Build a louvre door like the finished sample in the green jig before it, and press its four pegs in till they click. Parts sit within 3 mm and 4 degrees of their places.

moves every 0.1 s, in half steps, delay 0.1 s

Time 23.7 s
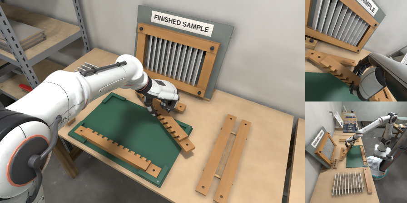C545 R504660397502600496582501558034t521540676i533595677m509595677r486561580l469559573e451556284

R433498541501450502500
R441504534501456502500
R455514525501466502500
R471524515502478504500
R486530507504490503500
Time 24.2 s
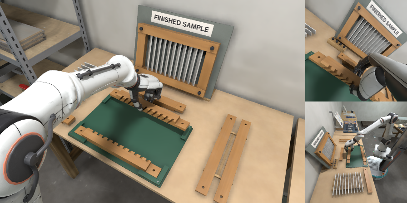C545 R489663407504600496553501585034t522540676i533595677m509595677r486561580l469559573e450556286

R496528502503496501500
R499520498
R501510497
hold
hold
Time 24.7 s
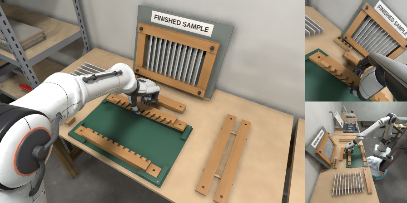C545 R488669407503600497550501586034t521540676i533595677m509595677r486561580l469559573e451557288

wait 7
R499500498
R499502498
R498508496
R500510496503500501500
R498510496
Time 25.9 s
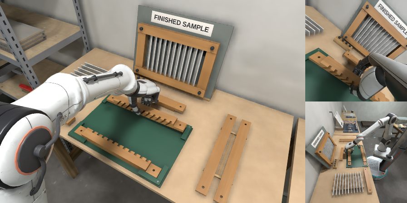C545 R488671407503600497551501586034t522540676i533595677m509595677r486561580l469559573e451557288

R497506499
R496502500
R497500499
R500500500501500502500
R500502500
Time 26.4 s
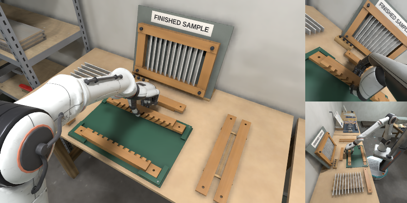C545 R488673407503600498551500586034t521540676i533595677m509595677r486561580l469559573e451558289

R499502498504500503500
R499500498
R502500499501500502500
R503500501501500502500
R503500501
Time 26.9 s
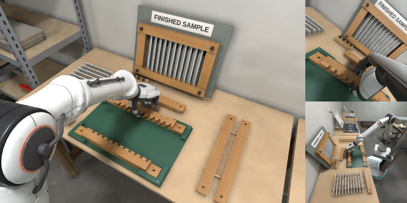C545 R488674408501600500551500586034t521540676i533595677m509595677r486561580l469559573e452558290

R502500504
R502500504
hold
R500496500
hold
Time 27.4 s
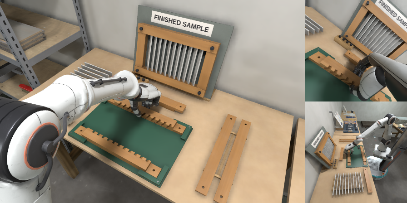C545 R488675409500600500551500586034t521539676i533595677m509595677r486561580l469559573e452558291

hold
R499498498t501513497i499494498m500493498
Rt500501500i500499500m500499500
Rt500499500i500501500m500501500
Rt500499500i500502500m500502500
Rt500499500i500502500m500502500
Rt500498500i500503500m500503500
Rt500494500i500504500m500504500r500499502l500500503
Rr500497509l500498504
Rr500499507l501497508
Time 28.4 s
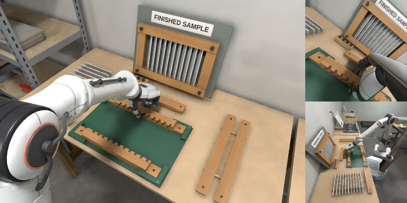C545 R488675409500600500551500586048t521532676i533601678m509601677r486559583l469558575e452558291

Ri500501500m500501500r500499503
Rr500500503l500500504
Rl500500503
Rr500500503
Rr500500503l501500502
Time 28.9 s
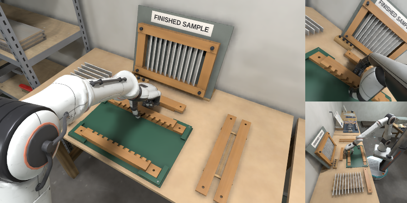C545 R488675409500600500551500586049t521531676i533602678m509602677r486558591l469556583e452558291

Rl501500502
R501494497r500499502
R501490497
R501478497r500499501
R499466498
R499460498
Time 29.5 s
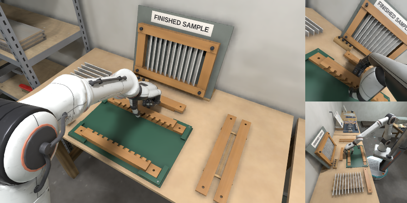C545 R489671409500600500551500586050t521531676i533602678m509602677r486557593l470556585e452558289

R499464498
R501476497
hold
hold
R499498498
hold
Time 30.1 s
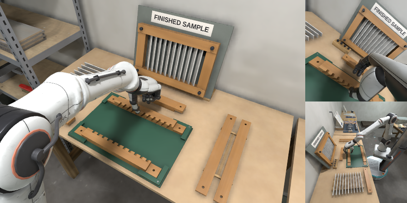C545 R488666409500600500551500586050t521531676i533602678m509602677r486557593l470556585e451557287

R499496498t501505500i500496500m500495500
R501492497t501510500i500490500m500490500
R501486497t500511500i500490500m500489500
R501482497t500510500i500489500m500489500
R499482498t500509500i500489500m500489500
R499484498t500509500i500491500m500495500
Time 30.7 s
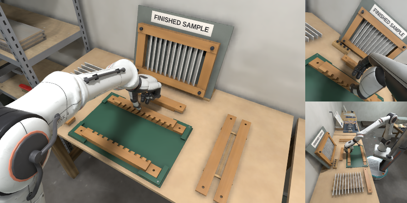C545 R489663409500600500551500586019t521546676i534586678m509586678r486557593l470556585e451556286

R499490498t500502500i500496500m500496500
Rt500502500i500498500
R501498497m500499500
Rt501507498i499496499m499497499r500500498l500500498
Rt500499500i500501500m499500500r500500501l500499500
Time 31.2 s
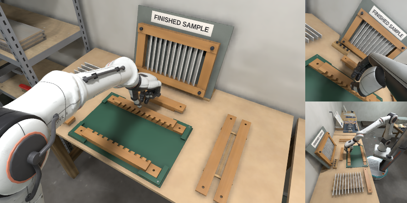C545 R489662409500600500551500586008t522552676i533580678m509582678r486557593l470556584e451556285

Rt500504499i500498499m500497499r500500499l500500499
Rt499498502i501501501m500501501r500500501l500500501 B500501500
Rt500501500i500499500m500499500l501500500 B498508500
Rt501506498i499497499m500497499r500501497l501500497 B493520500
Rt500499500i500501500m500501500r500500501l501500500 B489535500
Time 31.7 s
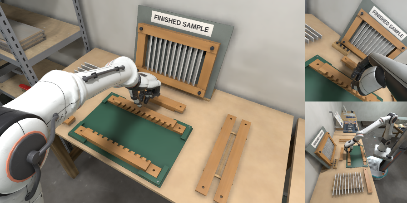C545 R486662411500600500551500586004t522554675i533579677m509579677r486557592l470555583e447556288

Rt500498501l500500501 B485546499
B483553499
B483554500
B484552500
B486544500
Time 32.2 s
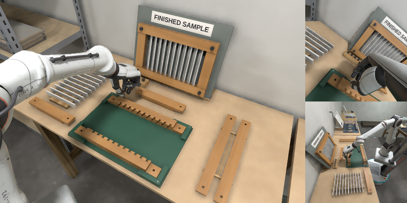C545 R463662429500600500551500586008t522552676i534581678m509581678r486557594l470555584e425556305

B489534500
B493521500
hold
hold
R501498497
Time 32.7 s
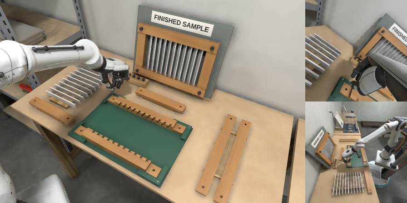C545 R455662435500600500551500586008t522552676i534581678m509581678r486557594l470555584e417556311

hold
hold
hold
hold
R495498507
R486500521
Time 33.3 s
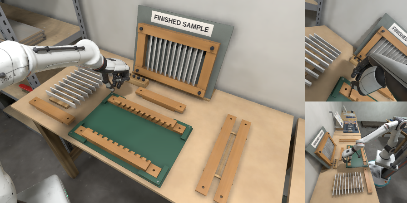C545 R455662435500600500551500586008t522552676i534581678m509581678r486557594l470555584e417556312

R475502540
R468502557
R459502573
R453502580
R451502584500498500500
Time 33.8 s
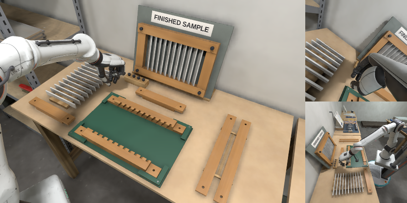C545 R446663450500600499551501586008t522552676i534581678m509581678r486557594l470555584e416562325

R450502586
R451502585
R450502586
R451502584
R449502584
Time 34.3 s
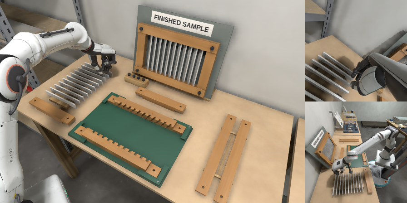C545 R433664473500600498550502586008t522552676i534581678m509581678r486557594l470555584e413575344

R458504575503498501500
R465504563
R476502541
R483498524
R494496510
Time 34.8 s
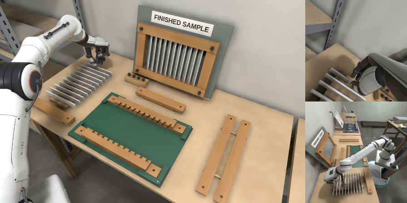C545 R423666490500600498550502587008t522552676i534581678m509581678r486557594l470555584e410590357

hold
hold
hold
hold
hold
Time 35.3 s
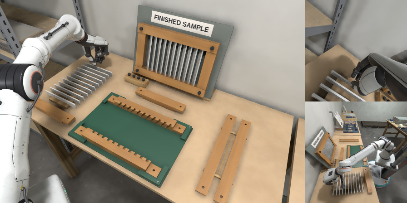C545 R423666491500600499549501587008t522552676i534581678m509581678r486557594l470555584e410590357

hold
hold
hold
R501496497
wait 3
R499504498
R499510498
R500520496
R500524496
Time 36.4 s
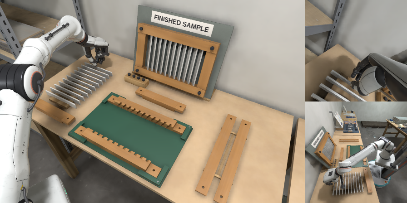C545 R423668491500600499549501587008t522552676i534581678m509581678r486557594l470555584e410590357

R498522496
R499516498
R500512496
R501508497
hold
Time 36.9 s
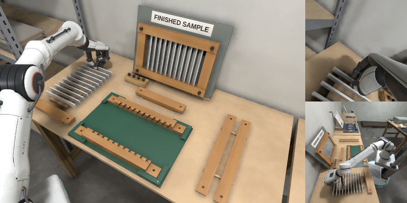C545 R423673491500600499549501587008t522552676i534581678m509581678r486557594l470555584e410591358

hold
hold
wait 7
Rt500501500i500499500m500499500
Rt500505500i500496500m500496500
hold
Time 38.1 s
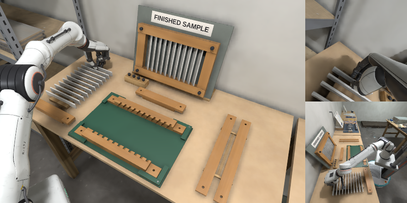C545 R423673491500600499549501587007t522553676i534580678m509581678r486557594l470555584e410591358

Rt500502500i500495500m500495500
Rt500508497i499496498m500497498r500500499l500500499
Rt502519493i498492497m500493496r500500496l500501497
Rt503530488i497488495m499489494l501501496
R498494496t503529488i497487495m499488494r500500496l501501496
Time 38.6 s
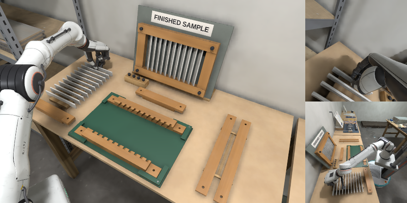C545 R423673491500600499550501587001t522556676i534578678m509578677r486557591l469556582e410591358

R498490496i497486494m499487493r500500496l501501497
R501480497r500500496l501501497
R501468497m499487494r500501496l500501497
R504458487499506503500r499501496l500501497
R510458470497514504500
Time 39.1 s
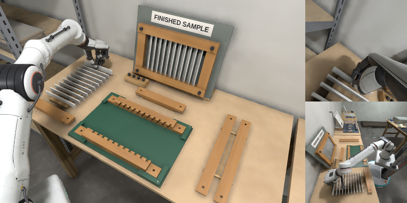C545 R423669491499600499550501587000t522556676i534577678m509578677r486558585l470558577e410589357

R518466448495522507500r499501496l500501497
R526478428490532512500
R535488410487540514500
R539494400485546514500r500502498l500500499
R540498394485548514500
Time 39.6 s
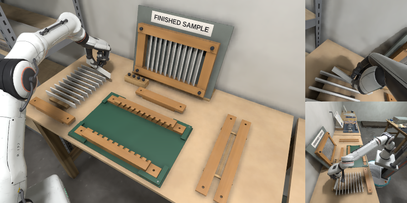C545 R429663474489599494572512569000t522556676i534577678m509578677r486559581l469559573e412577346

R541500396485548514500
R540500394483548515500
R539500395484546517500
R539500392488546517500
R542500389491546518500
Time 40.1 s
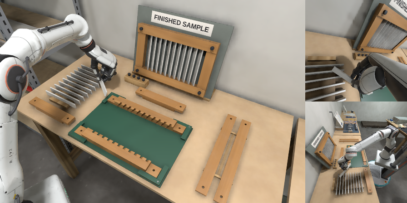C545 R439663446470595493591530529000t522556676i534577678m509578677r486560580l469559573e416567333

R540500390494546519500
R539502391495546521500
R539502391497546520500
R541502387497548520500
R539502388497548520500
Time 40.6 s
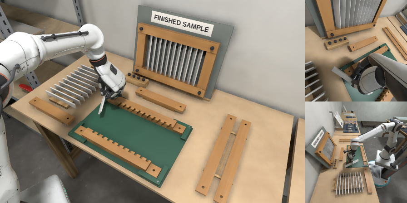C545 R449663418453588509587547489000t522556676i534577678m509578677r486560580l469559573e419557314

R536504394498544519500
R528508414498536514500
R520512434497526513500
R513514460497516508500
R508512480
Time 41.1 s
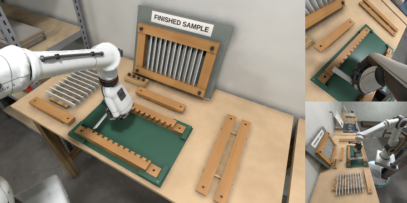C545 R456664396447580527570559461000t522556676i534577678m509578677r486560580l469559573e419554302

R502506495
R501502497
hold
hold
R499498498
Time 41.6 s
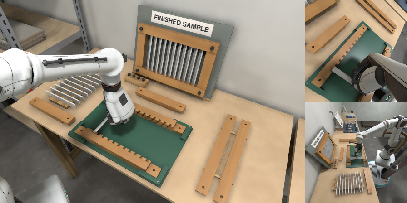C545 R457666395447580527570559460000t522556676i534577678m509578677r486560580l469559573e419554302

hold
Rt504528489m498487493r500501499
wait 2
R499498498499502498500
hold
R498498501496500497500
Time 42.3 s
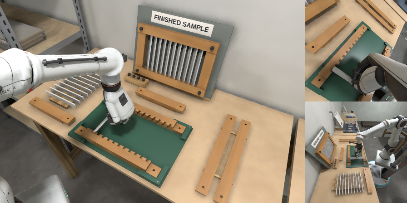C545 R457666395448581527570559459000t521556676i534577678m508578677r486561579l469559573e419554302

R498500501496500497500
R498500501496500497500
R497500499498500496500
R497500499497500495500
R497502499496502497500
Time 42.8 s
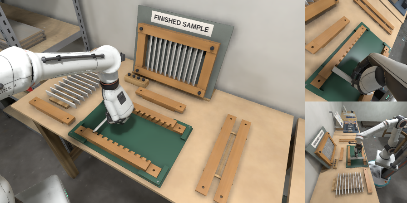C545 R456666396450583524572555457000t521556676i534577678m508578677r486561579l469559573e419554304

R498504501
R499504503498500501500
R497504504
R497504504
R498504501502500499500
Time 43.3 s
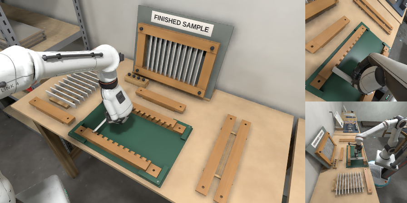C545 R456668397451584523572554456000t521556676i534577678m508578677r486561579l469559573e420555306

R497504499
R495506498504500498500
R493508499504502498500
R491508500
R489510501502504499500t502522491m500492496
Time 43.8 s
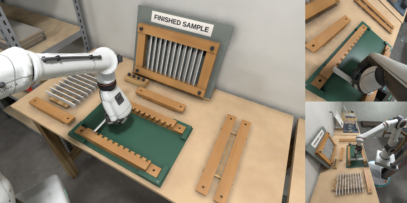C545 R454670397452584525572554457000t522564674i533575677m508573675r486561579l469559573e419555305

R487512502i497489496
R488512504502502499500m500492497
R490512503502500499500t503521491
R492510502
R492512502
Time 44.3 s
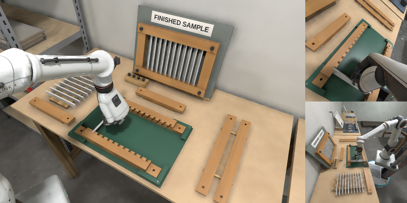C545 R452672398453584527572554456000t522564674i533575677m508572675r486561579l469559573e419555305

hold
hold
Rt502518492i498490496m500494497r500500501
Rt501506497i499496498m501500500r500498506l501498505
Rt500493501i500503500m501507502r500497512l501497510
Rt499488503i500506501m501509504r500499508l501498506
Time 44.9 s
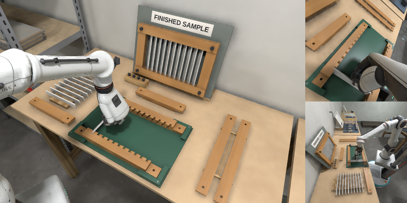C545 R452672398453584527572554456000t522563674i533576677m508573674r486559583l469557576e419555305

Rt499486503r500500503
Rt500484504r500500503l500500502
Rt500483505m500501500
Rt500481506
Rt500480506r500499502l501500502
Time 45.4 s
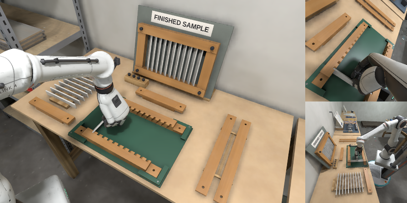C545 R452673398453584527572554456003t521557675i533581678m509581678r486558592l469556583e419555306

Rt500496501
Rt500506499
Rt500508498l500499501
hold
R503498496
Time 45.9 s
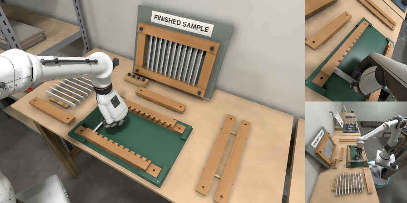C545 R451674399453584527572554456010t521550677i533581678m509581678r486557594l470555585e419555306

hold
hold
hold
R504496498
R506490495
R510480493
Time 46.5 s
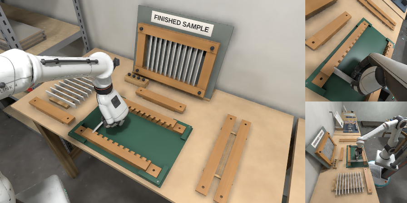C545 R452673398453584527572554456009t521551677i533581678m509581678r486557594l469555585e419555306

R513470495499498498500
R508466512500488496500
R498468530499480494500
R483478558499468489500
R468488583497458486500
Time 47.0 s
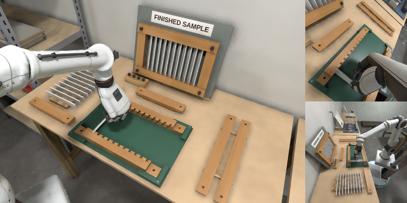C545 R453666402454586521578551464009t521551677i533581678m509582678r486557594l469555585e418555308

R460494597498454483500
R458496598500452482500
R457496600500450482500
R457496600502452481500
R456498599504452482500
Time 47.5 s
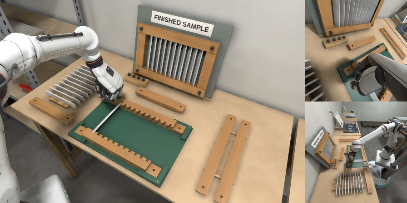C545 R443665428464593499593536502009t521551677i533581678m509582678r486557594l469555585e417563327

R457498596505452484500
R455498597508450485500
R457496596513452486500
R458496593516452487500
R458496593516452487500
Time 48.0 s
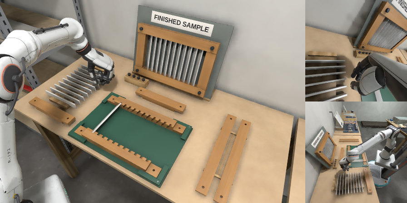C545 R432665454481598490586521546009t521551677i533581678m509582678r486557594l469555585e412572340

R456498594516450487500
R457498592516452487500
R461498583516456487500
R467498573515462490500
R477498552511474495500
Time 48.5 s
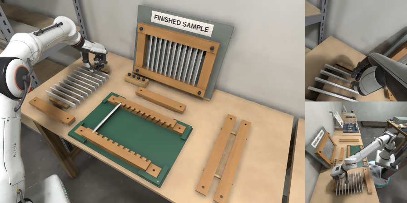C545 R422666479497600495559506581009t521551677i533581678m509582678r486557594l469555585e409581350

R487498531508484498500
R495498512506492499500
R499496503
hold
hold
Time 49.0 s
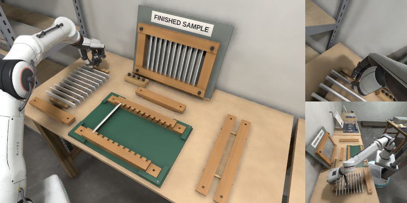C545 R419666485500600499550501587009t521551677i533581678m509582678r486557594l469555585e409583352

hold
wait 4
R498498496
R496498497
hold
hold
